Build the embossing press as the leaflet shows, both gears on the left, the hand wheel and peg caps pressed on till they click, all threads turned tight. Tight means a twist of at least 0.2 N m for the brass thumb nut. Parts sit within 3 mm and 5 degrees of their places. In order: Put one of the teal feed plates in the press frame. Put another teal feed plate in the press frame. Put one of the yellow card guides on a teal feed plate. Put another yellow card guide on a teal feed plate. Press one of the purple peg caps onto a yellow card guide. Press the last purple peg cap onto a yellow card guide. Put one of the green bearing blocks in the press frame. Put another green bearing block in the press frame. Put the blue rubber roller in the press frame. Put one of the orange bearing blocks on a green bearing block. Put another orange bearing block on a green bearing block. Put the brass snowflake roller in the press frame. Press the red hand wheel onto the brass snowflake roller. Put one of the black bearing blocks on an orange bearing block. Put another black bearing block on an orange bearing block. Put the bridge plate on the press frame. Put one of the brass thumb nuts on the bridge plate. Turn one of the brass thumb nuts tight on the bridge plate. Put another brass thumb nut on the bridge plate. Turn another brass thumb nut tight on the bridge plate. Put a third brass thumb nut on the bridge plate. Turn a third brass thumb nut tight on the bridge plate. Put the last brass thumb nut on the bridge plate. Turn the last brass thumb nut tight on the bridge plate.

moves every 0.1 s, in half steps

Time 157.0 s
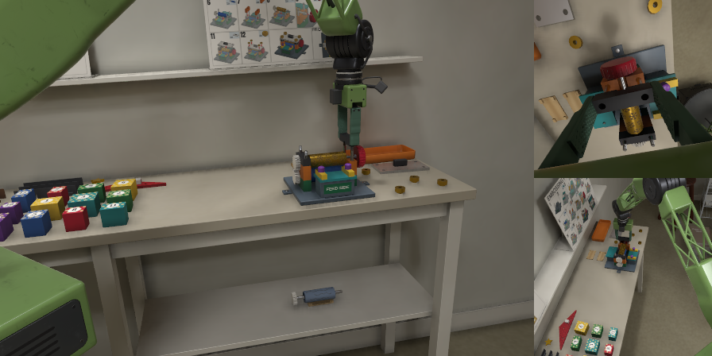C519 R552570507500600500518500402073e497431439

R500510500
R500510500
R500510500
R500510500
R500508500
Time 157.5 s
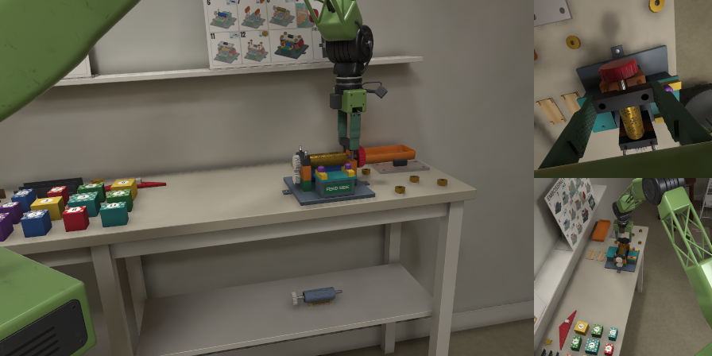C519 R552573507500600500518500402073e498433440

hold
hold
R500516500
R500532500
R500534500
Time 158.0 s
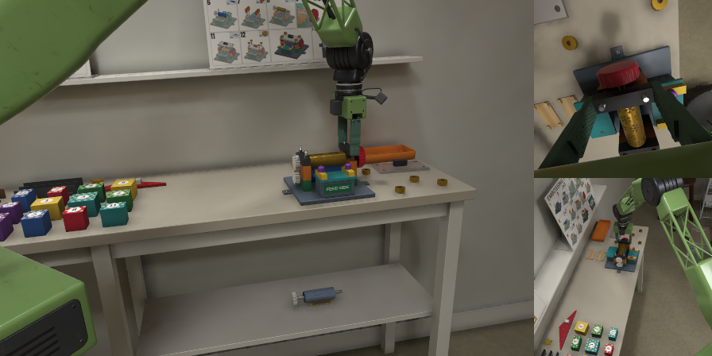C519 R552578507500600500518500402073e499435441

R500524500500500500510
R500512500500500500508
hold
hold
R500500500
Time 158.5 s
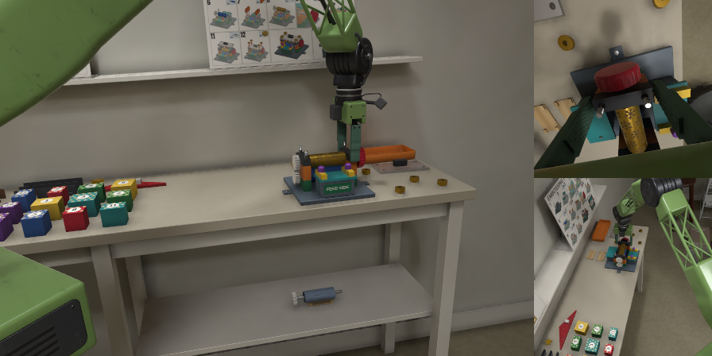C519 R552580507500600500518500402081e499437442

hold
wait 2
R501478502
R505454503
R515438511
R531446524500502500500
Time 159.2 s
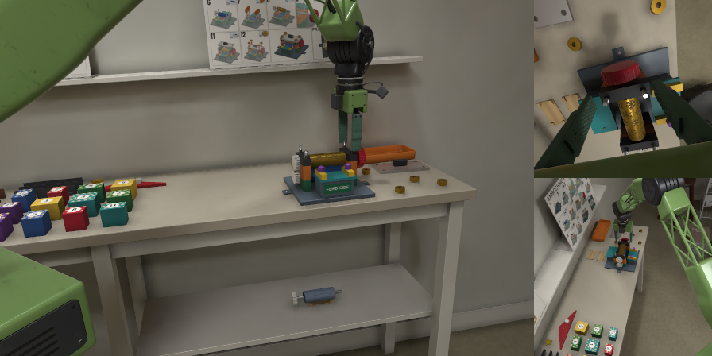C519 R553572508500600500518500402081e498433440

R552472540
R571502552500504500460
R583532560500504500460
R587546565500504500460
R587552565500506500461
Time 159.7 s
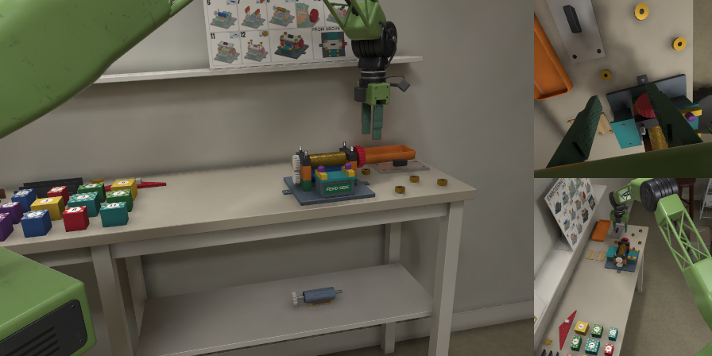C519 R572572522499600499515500401056e508451446

R586554563
R579548559502504499500
R572544554502504499500
R560544546
R548548535502502499500
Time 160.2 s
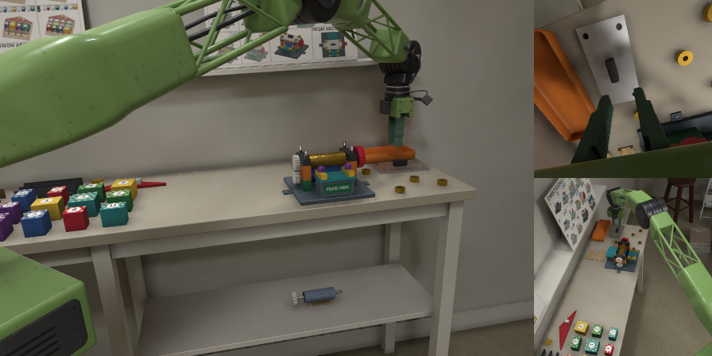C519 R592585537499600499511499401030e520486455

R529542522
R513534510
R503518503
hold
R500502500
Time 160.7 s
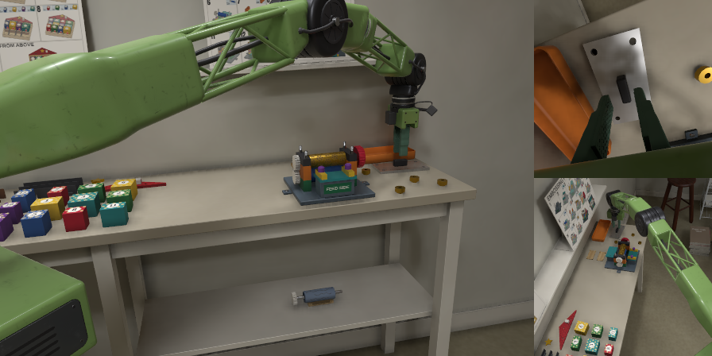C519 R596592540500600500511500401030e522498457

hold
hold
R500516500
R500536497500502500500
R500544497
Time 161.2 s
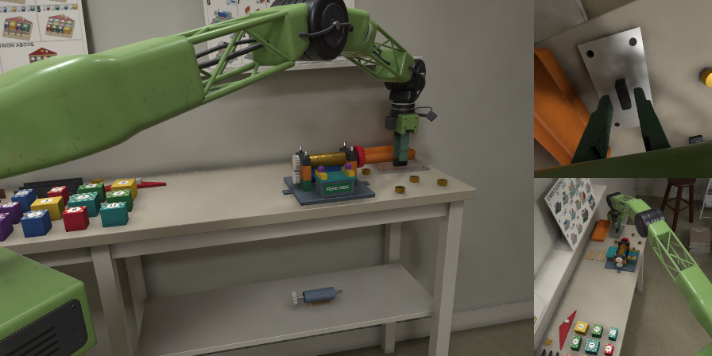C519 R596597540500600500510500400030e522500457

R500536500
R500522500
hold
hold
R500500500500500500470
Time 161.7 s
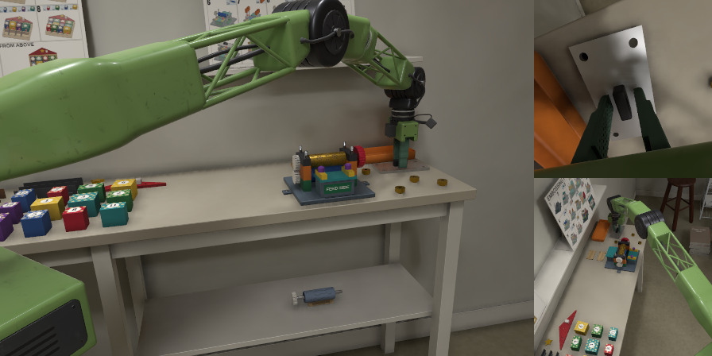C519 R596601540500600500510500400030e523503458

hold
hold
hold
hold
hold
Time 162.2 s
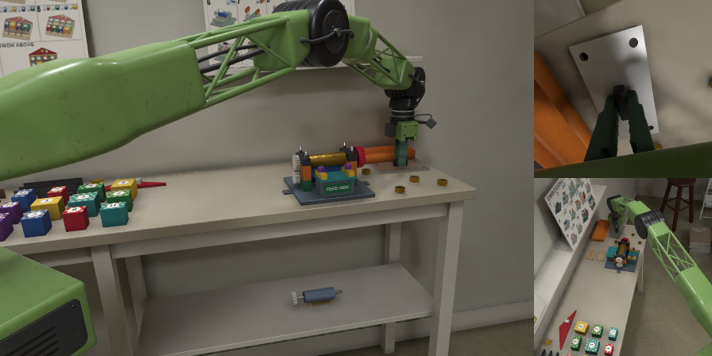C519 R596601540500600500510500400014e523503458

hold
hold
R502476493
R504450483
R504416462
R501402446
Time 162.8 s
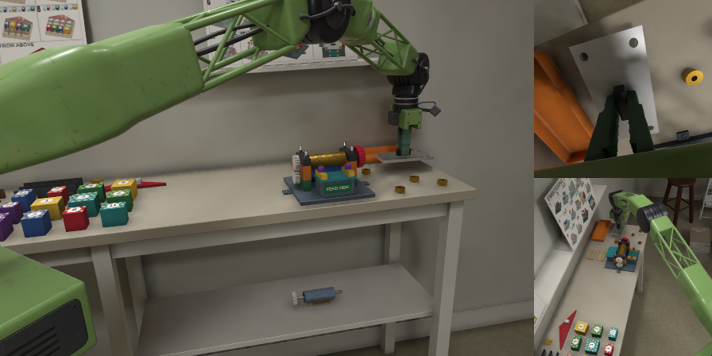C519 R597589534500600500510500400013e523492455

R479404442500498500500
R456422446
R427444452498498501500
R404458456498496501500
R387466457
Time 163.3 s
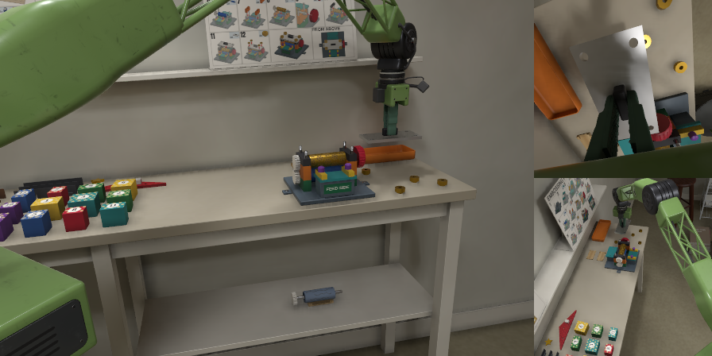C519 R579572520500600500512500401013e513456445

R381466457498496501500
R381466457498496501500
R380468455498496501500
R386470458498496501500
R397474462498496501500
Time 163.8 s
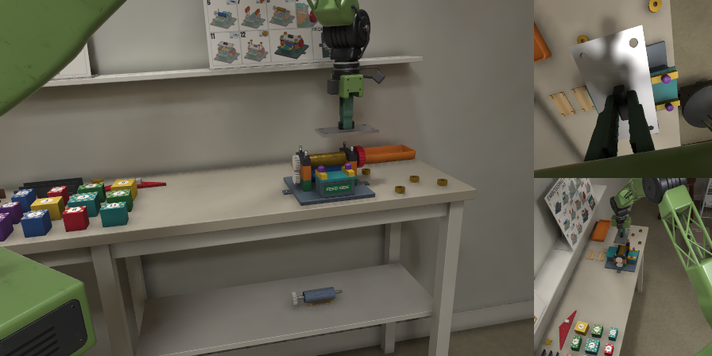C519 R548564508500600500516500401013e495429439

R419496470
R442522478500498500500
R467536489
R485534497
R496522501
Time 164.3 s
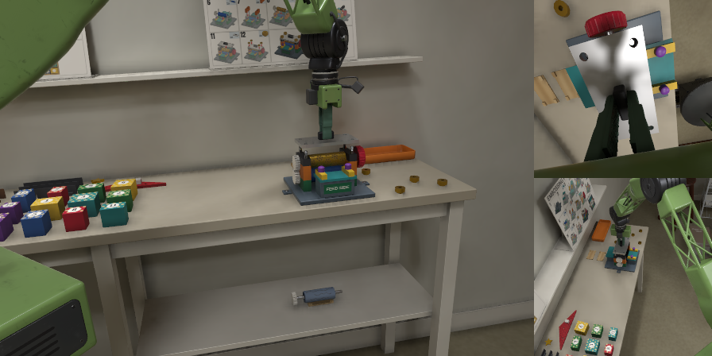C519 R537570504500600500517500401013e488424438

R500508500
hold
hold
hold
R500500500
R501502502
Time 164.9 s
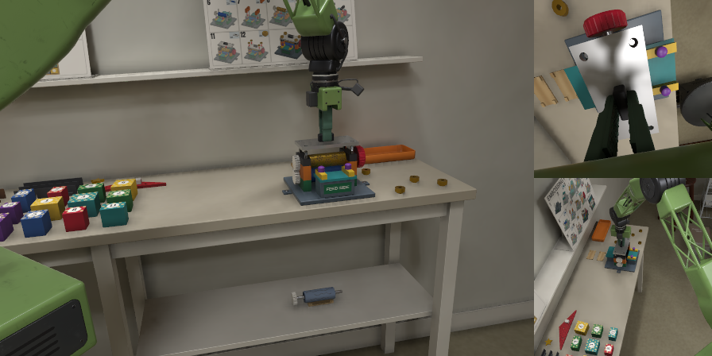C519 R537570504500600500517500401013e489425439

R501506502
R500508500
R500508500
R500508500
R500510500
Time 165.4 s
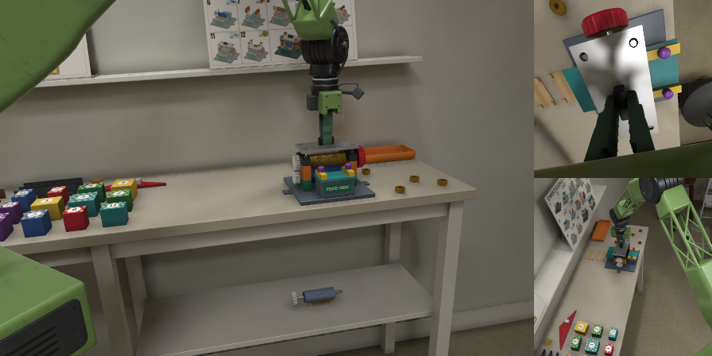C519 R537573504500600500517500401013e489426440

R500510500
R500508500
R500508500
R500510500
R500510500
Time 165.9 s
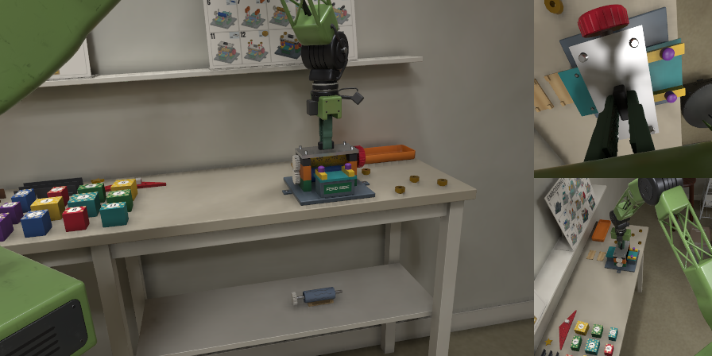C519 R537576504500600500517500402013e490428441

R500504500
R500500500
R500500500500498500500
hold
R500500500500500500510
R500502500500500500508
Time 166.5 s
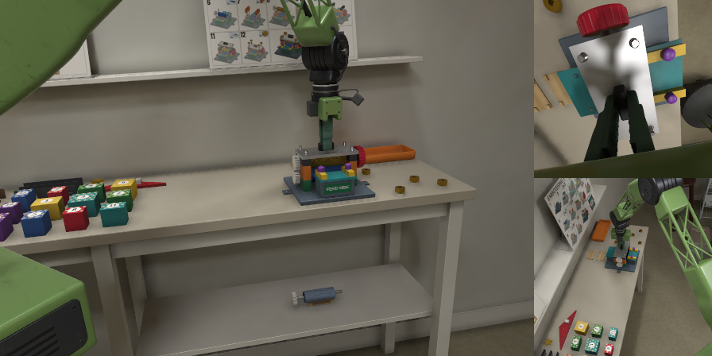C519 R537576504500600500518500402016e491428441

hold
R500500500
hold
R500484500
R501462502
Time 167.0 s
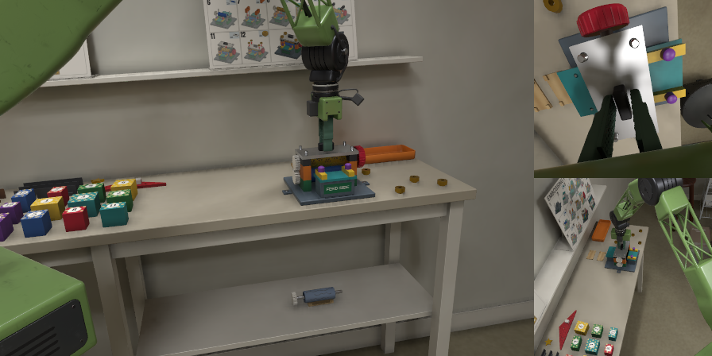C519 R537575505500600500518500402022e490428441

R511450509500502500500
R527454522500502500519
R549480539500502500500
R569506556500504500500
R584532568500506500500
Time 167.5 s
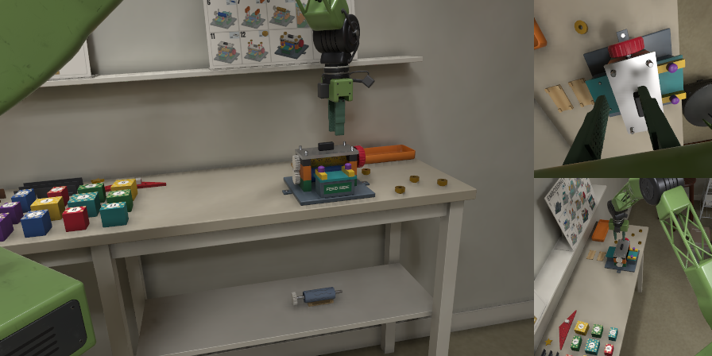C519 R547567513500600500516500401041e493431442

R591540572500506500500
R586550566
R573568558502504499500
R552576542502504499500
R529574525
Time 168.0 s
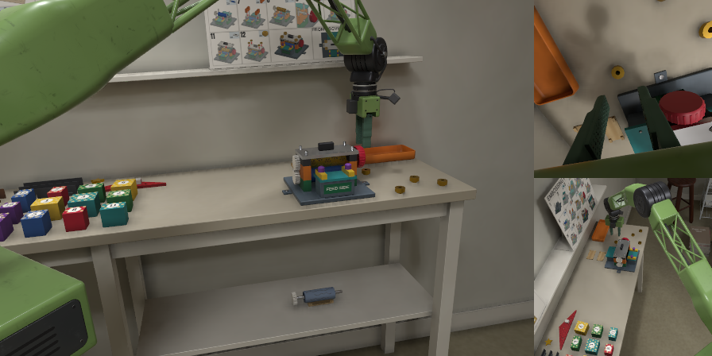C519 R567582529499600499512499401041e506458452

R513560512
R504542505
R500522500
hold
hold
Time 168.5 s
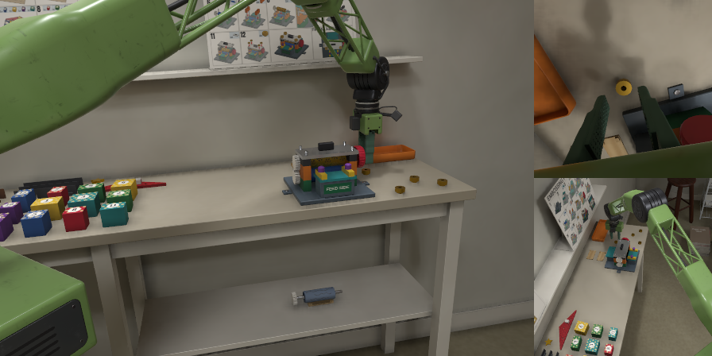C519 R569592530500600500511500401041e509465455

hold
R500504500
R502522499500502500500
R503542497
R502546499500502500500
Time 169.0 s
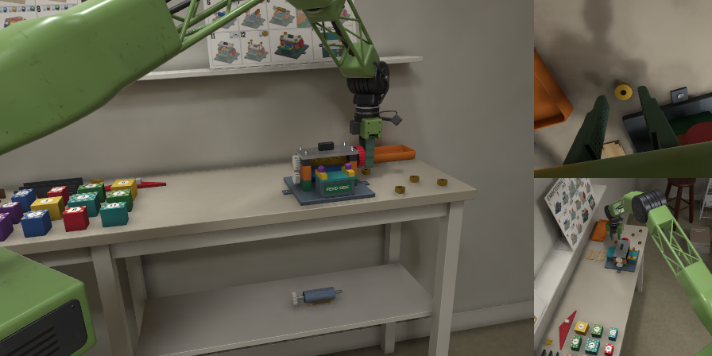C519 R569597530500600500511500401041e510468456

R500534500
R500516500
hold
R500498500
R500500500500500500460
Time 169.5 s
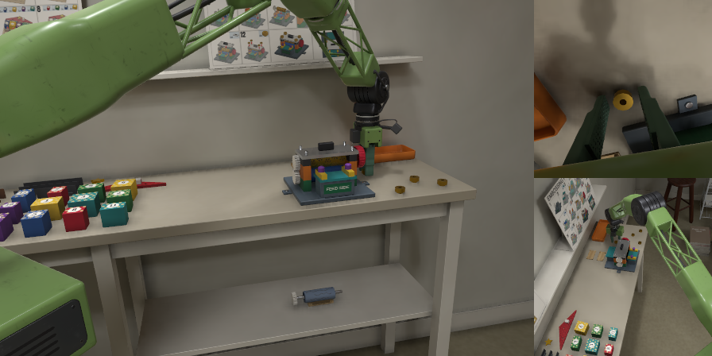C519 R569601530500600500510500401041e510471456

hold
hold
hold
hold
hold
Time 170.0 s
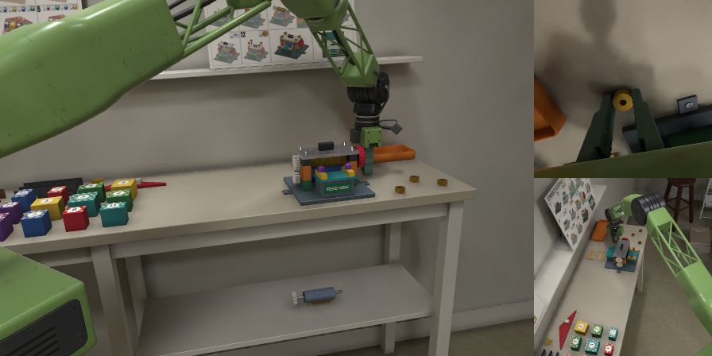C519 R569601530500600500510500401024e510471457

hold
hold
R500476500
R499450498500498500500
R495416497500492500500
R489400493498482501500
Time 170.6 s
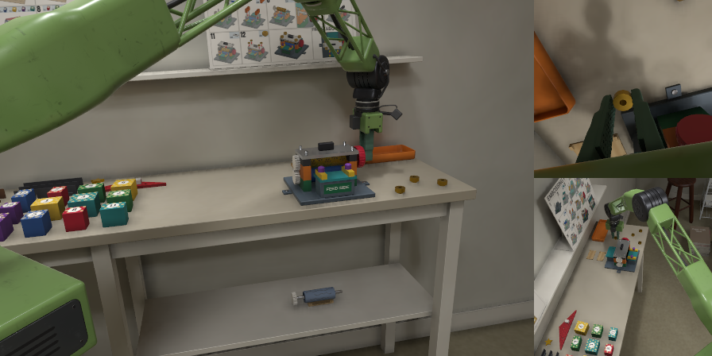C519 R568588530500600500514500401024e508464454

R480394486500468500500
R471406478500454500500
R462428472498438501500
R457452468498426501500
R454474465500422500500
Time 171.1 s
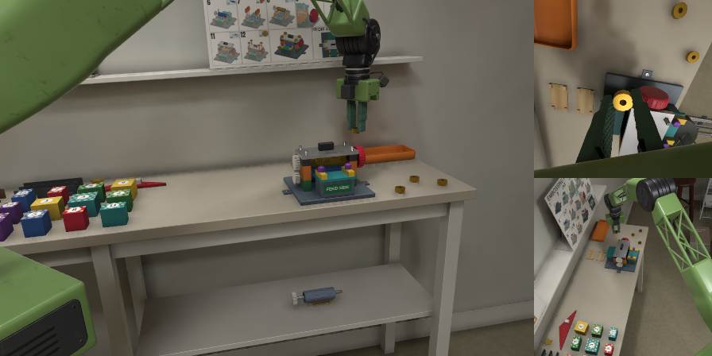C519 R559568523500600500564500423024e500444447

R453488464500422500500
R454494465498422501500
R454496465498422501500
R453496464500422500500
R453496464500422500500
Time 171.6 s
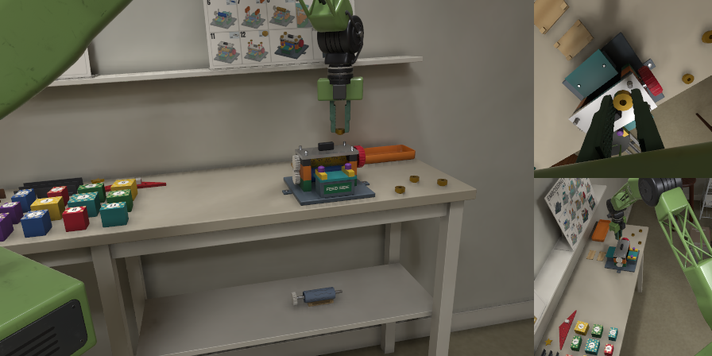C519 R546567513500600500599500486024e493431442

R454496465498420501500
R454498465498420501500
R453496464500422500500
R452496465500422500500
R453496467500422500500
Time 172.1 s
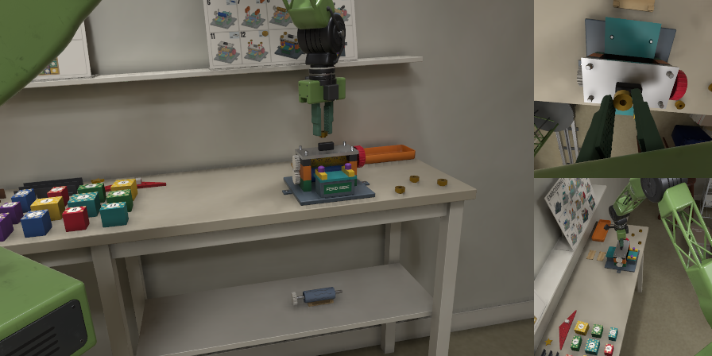C519 R534566503500600500582500557024e487422437

R456498467498424501500
R460496469498432501500
R465498472500440500500
R473508478500454500500
R480514486500466500500
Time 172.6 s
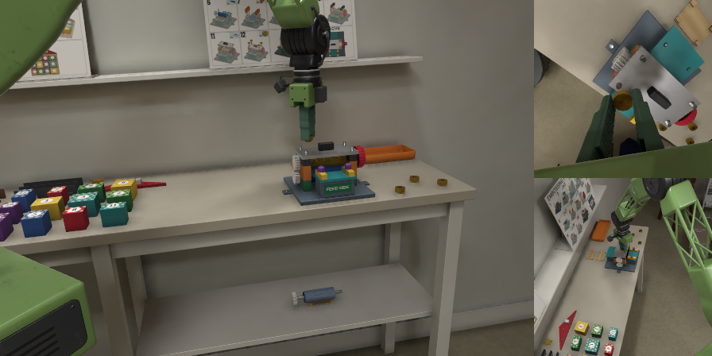C519 R524567496500600500540500592024e482416434

R489520493500480500500
R495522497
R499516498
hold
R500498500500500500500
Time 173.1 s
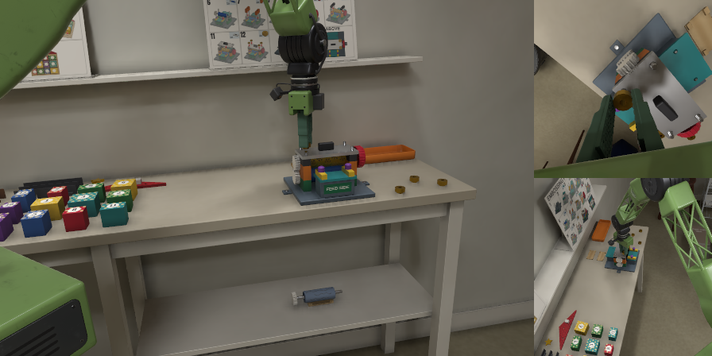C519 R523571495500600500534500594024e482417436

hold
hold
R500504500
R501506502
R501508502
R500510500
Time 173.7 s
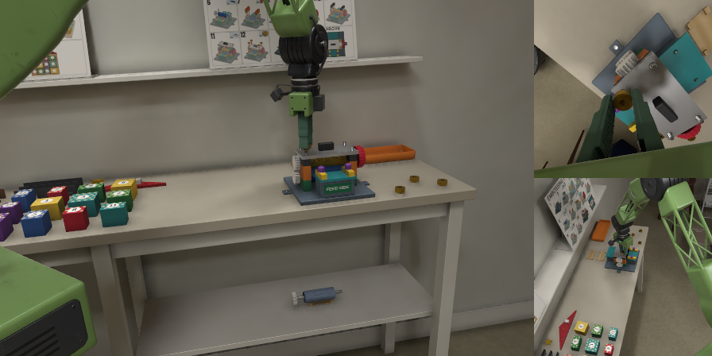C519 R523572495500600500534500594024e483418436

R500512500
R500510500
hold
hold
hold
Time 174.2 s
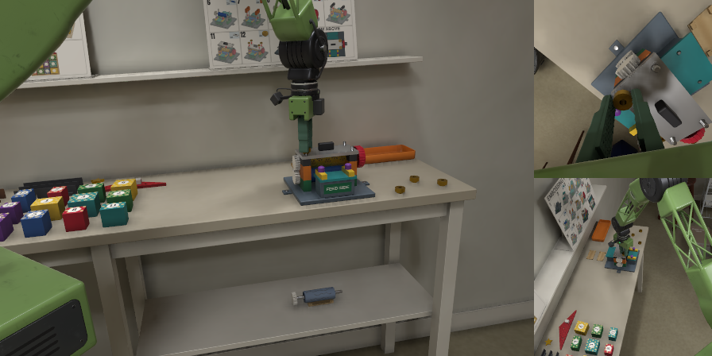C519 R523574495500600500534500594024e483419437

R500500500500532500500
R500500500500566500500
R500500500500580500500
R500500500500580500500
R500500500500580500500
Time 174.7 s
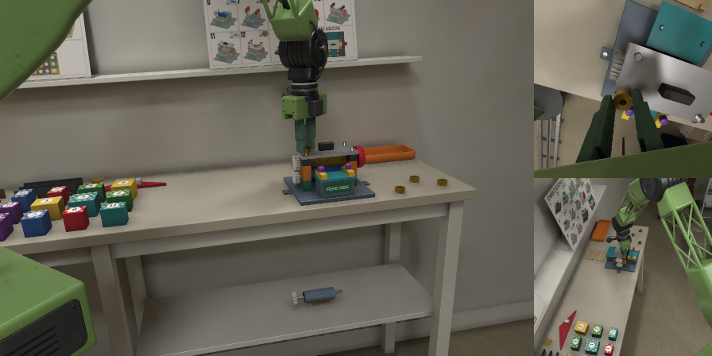C519 R523574495500600500578500563024e483419437

R501500502500580500500
R501500502500580500500
R501500502500580500500
R501500502500578500500
R501500502500578500500
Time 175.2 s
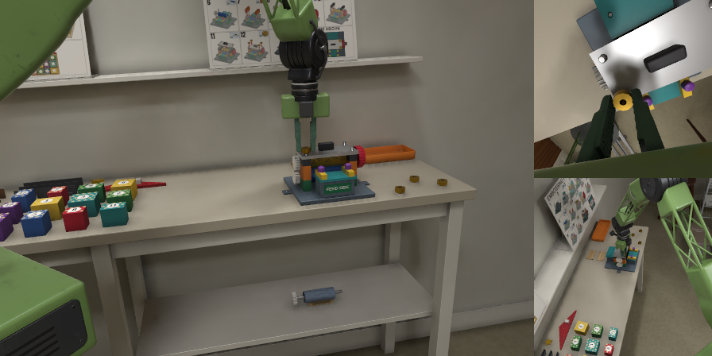C519 R523574495500600500600500493024e483419437

R501500502500580500500
R501500502500580500500
R501500502500580500500
R501500502500580500500
R501500502500580500500
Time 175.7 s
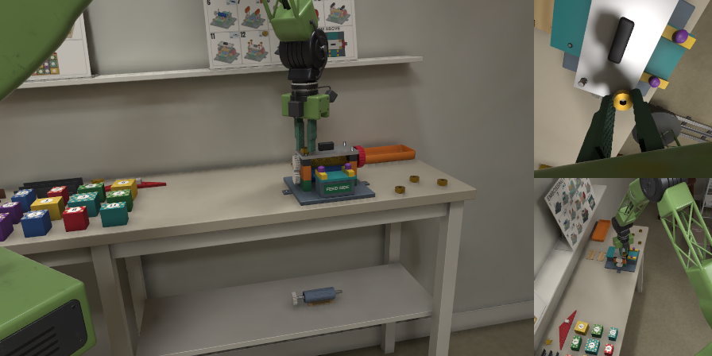C519 R523574495500600500568500426024e483419437

R501500502500580500500
R501500502500580500500
R501500502500580500500
R501500502500580500500
R501500502500580500500
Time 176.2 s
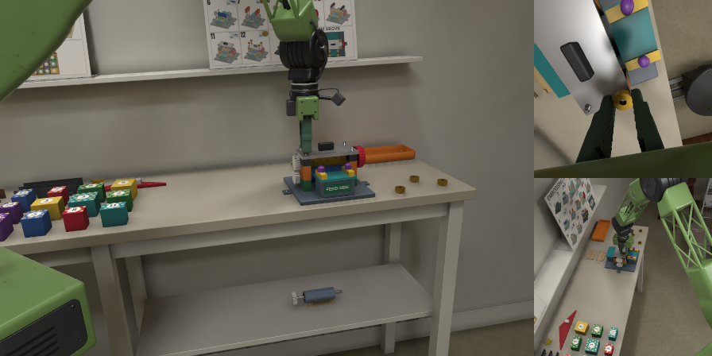C519 R523574495500600500498500400024e483419437

R501500502500580500500
R501500502500580500500
R503500500500580500500
R503500500500580500500
R501500502500580500500
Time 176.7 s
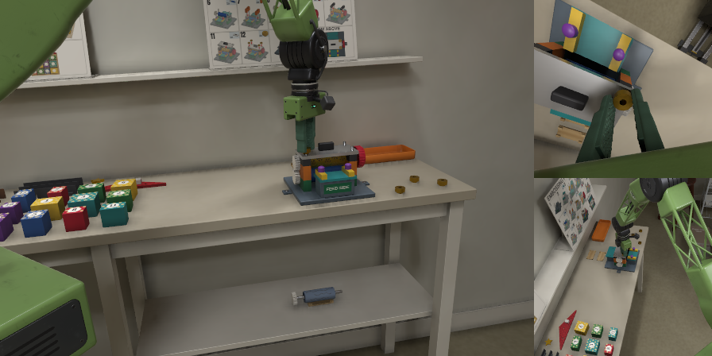C519 R523574495500600500430500428024e483419437

R501500502500580500500
R501500502500580500500
R503500500500580500500
R503500500500580500500
R503500500500580500500
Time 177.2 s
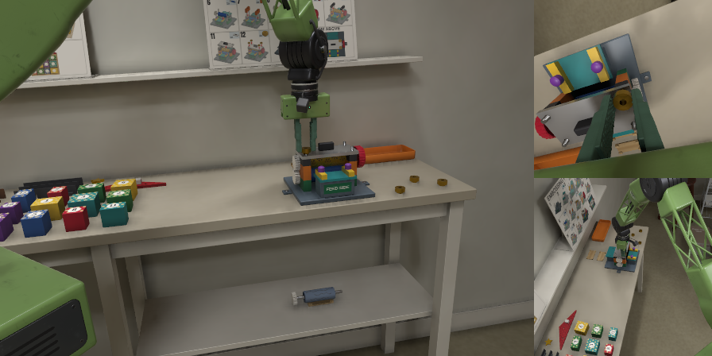C519 R523574495500600500400500496024e483419437

R503500500498580501500
R503500500498562501510
R503500500500530500507
hold
hold
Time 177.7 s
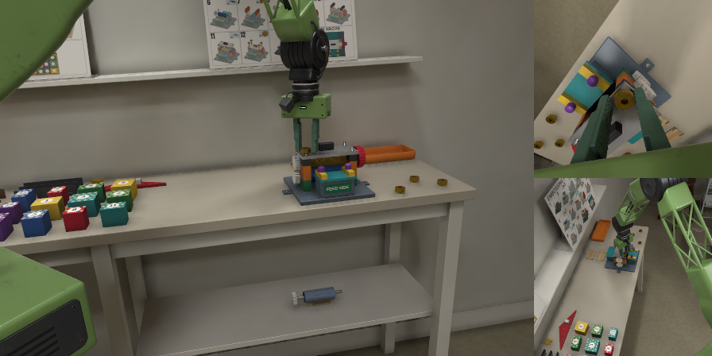C519 R524574495500600500408500539031e484419437

hold
hold
R497500500500466500500
R496500501500432500500
R498498501500420500500
R500500500500418500500
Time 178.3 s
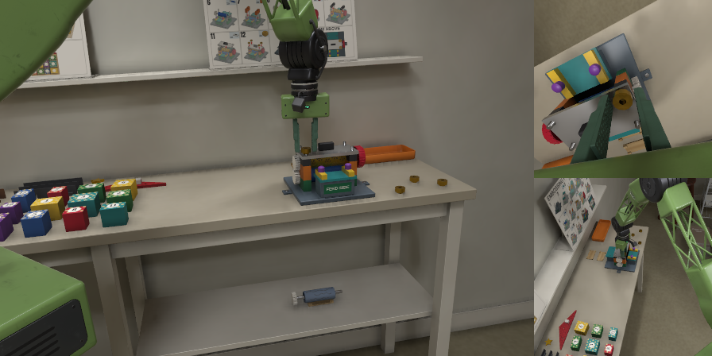C519 R523574495500600500400500492031e483419437

R500500500500420500500
R498500501500420500500
R500500500500420500500
R500500500500420500500
R500500500500420500500
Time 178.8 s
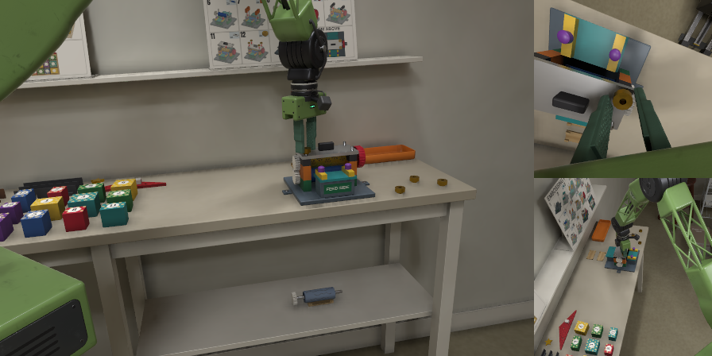C519 R523574495500600500434500425031e483419437

R500500500500420500500
R500500500501422502500
R500500500501422502500
R500500500500420500500
R500500500500420500500
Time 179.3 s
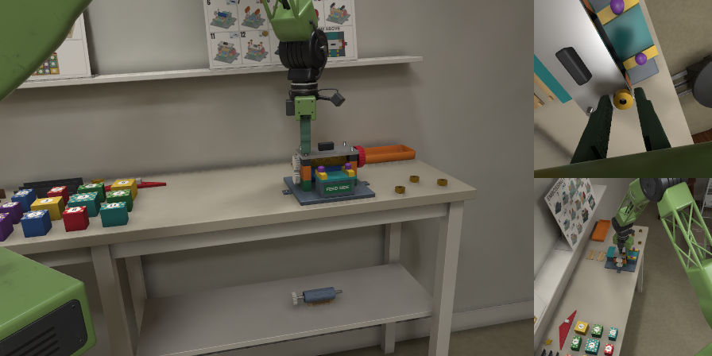C519 R523574495500600500503500400031e483419437

R500500500500420500500
R500500500500420500500
R500500500500420500500
R500500500500420500500
R500500500500420500500
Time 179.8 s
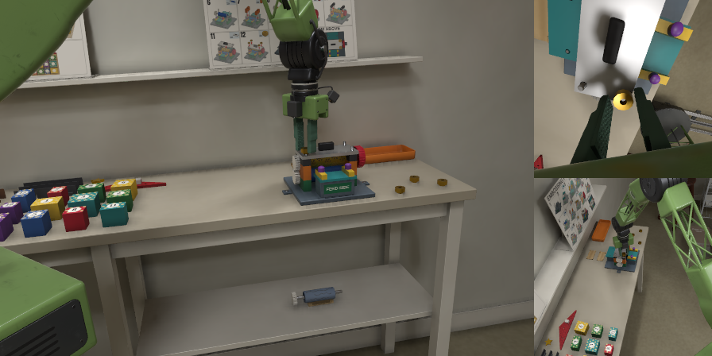C519 R523574495500600500571500429031e483419437

R500500500500422500500
R500500500500422500500
R500500500500420500500
R500500500500420500500
R500500500500420500500
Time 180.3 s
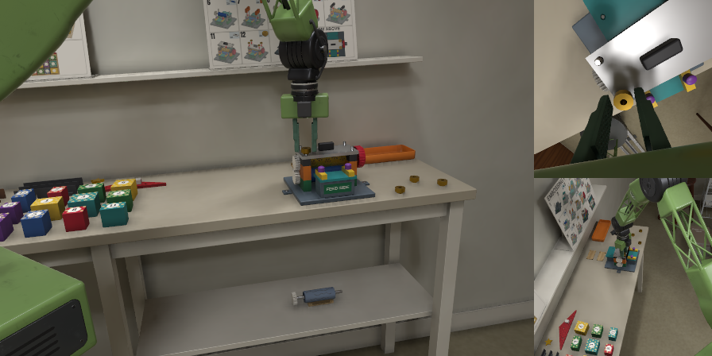C519 R523574495500600500600500496031e483419437

R500500500500420500500
R500500500500420500500
R500500500500420500500
R500500500500420500500
R500500500500422500500
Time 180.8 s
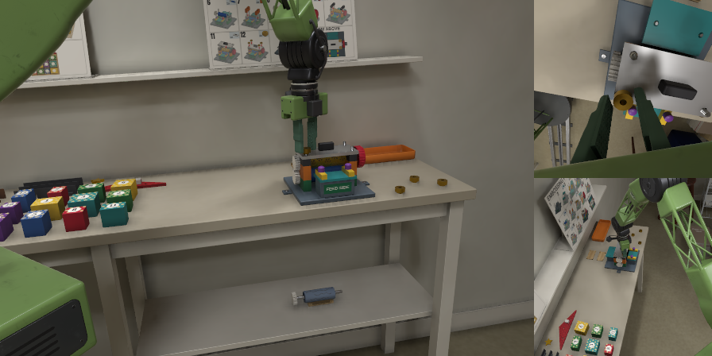C519 R523574495500600500575500566031e483419437

R500500500500422500500
R500500500500420500500
R500500500500420500500
R500500500500420500500
R500500500501420502500
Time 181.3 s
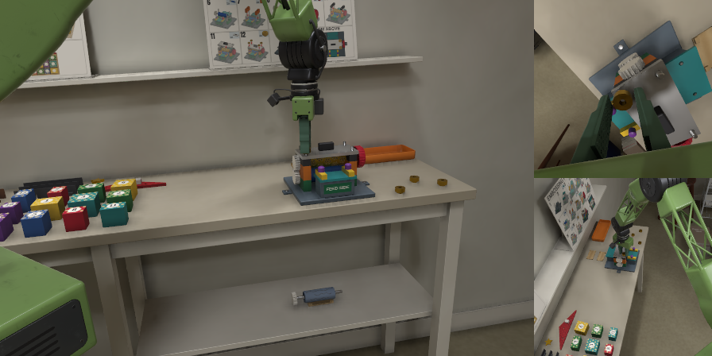C519 R523574495500600500509500600031e483419437

R500500500501420502500
R500500500500422500469
R500500500500442500500
R500500500500474500500
hold
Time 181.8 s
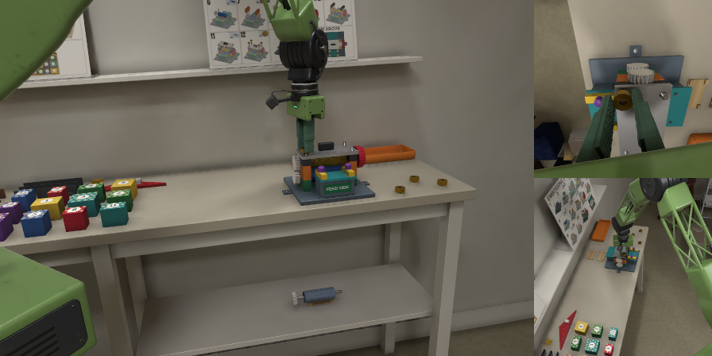C519 R523574495500600500461500592024e483419437

hold
hold
hold
hold
R501500502500534500500
R501500502500568500500
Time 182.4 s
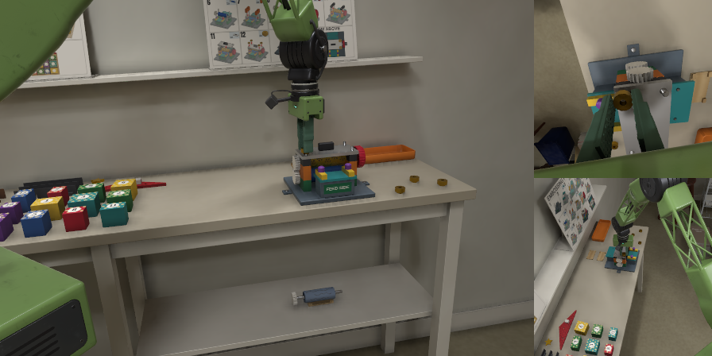C519 R523574495499600500478500597024e483419437

R501500502500582500500
R501500502500582500500
R501500502499582498500
R500500500499584498500
R500500500500584500500
